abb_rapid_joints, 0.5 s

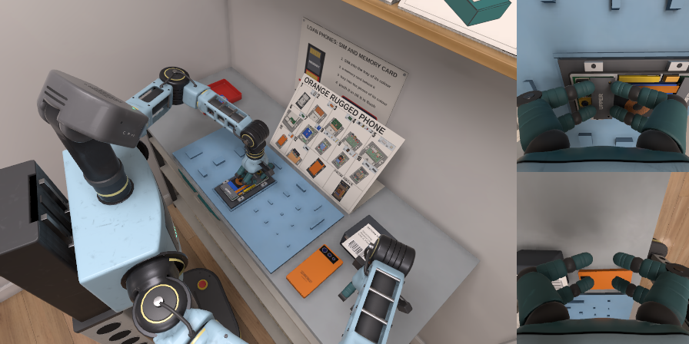R joints 91 64 -91 97 -90 89 22, 486 -326 112, 0 0 -100, -98 -20 0, 22, tips 19 -19 109, 19 19 109, -19 19 109, -19 -20 109. L joints 83 49 -97 111 -99 80 -106, 433 170 28, 1 1 -100, -98 -19 -1, 17, tips 19 16 108, 19 -17 108, -19 -16 108, -19 17 108. Torso joints 646. Base. Camera 144 -436 900, 28 56 -78, 90 -44 1
T_ROB_R: MoveAbsJ [90.9,63.9,-91.3,97.4,-89.6,89.3,21.6], vmax, fine, tool0;
T_ROB_R: g_MoveTo 22.3;
T_ROB_R: Set_thumb [18.6,-19.0,109.4];
T_ROB_R: Set_index [18.6,19.4,109.0];
T_ROB_R: Set_middle [-18.6,19.3,108.6];
T_ROB_R: Set_ring [-18.6,-19.6,109.1];
T_ROB_L: MoveAbsJ [82.9,48.6,-97.1,110.6,-99.4,80.2,-105.9], vmax, fine, tool0;
T_ROB_L: g_MoveTo 17.0;
T_ROB_L: Set_thumb [18.5,16.3,107.8];
T_ROB_L: Set_index [18.6,-16.9,107.9];
T_ROB_L: Set_middle [-18.6,-16.4,108.1];
T_ROB_L: Set_ring [-18.6,16.8,107.9];
Set_torso [646.1];
Set_base [0.0,0.0,0.0];

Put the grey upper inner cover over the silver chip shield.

T_ROB_R: MoveAbsJ [90.9,64.2,-91.3,97.7,-89.6,89.4,21.7], vmax, fine, tool0;
T_ROB_R: g_MoveTo 22.2;
T_ROB_R: Set_thumb [18.6,-19.8,109.2];
T_ROB_R: Set_index [18.6,19.5,108.9];
T_ROB_R: Set_middle [-18.6,20.1,109.1];
T_ROB_R: Set_ring [-18.6,-19.8,109.6];
T_ROB_L: MoveAbsJ [83.0,48.5,-97.1,110.8,-99.4,80.4,-105.6], vmax, fine, tool0;
T_ROB_L: g_MoveTo 23.6;
T_ROB_L: Set_thumb [18.5,20.5,109.2];
T_ROB_L: Set_index [18.6,-19.9,109.5];
T_ROB_L: Set_middle [-18.6,-20.4,109.6];
T_ROB_L: Set_ring [-18.6,19.8,109.5];
Set_base [0.0,0.2,0.0];
